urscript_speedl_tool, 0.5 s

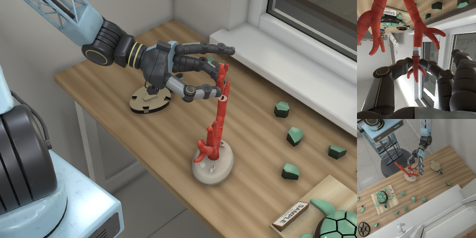R 89 713 831, 94 21 -28, 30 -6 95, 13, tips 0 -21 176, 30 94 177, 0 16 178, -30 94 177. Base. Camera 945, 1 71 71, 100 -1 0

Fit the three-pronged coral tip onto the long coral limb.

speedl(in_tool([0.002, 0.002, 0.011, -0.03, -0.01, 0.07]), a=5)
rq_move(255)
set_thumb([0.000, 0.000, 0.000])
set_index([0.000, 0.000, 0.000])
set_middle([0.000, 0.000, 0.000])
set_ring([0.000, 0.000, 0.000])
set_base([0.000, 0.000, 0.000])
